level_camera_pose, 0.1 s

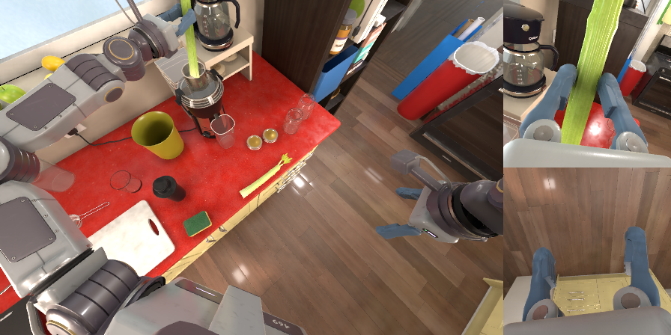R 263 327 40, -1 100 9, 60 -7 79, 72. L -160 254 485, 55 -1 83, 83 0 -55, 22. Base. Camera 759, 0 93 36, 100 0 0
R566582260499600509560493579072 L460563371555499583583500445022 B500500500

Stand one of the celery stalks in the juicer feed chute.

L453563378553486584585500447013
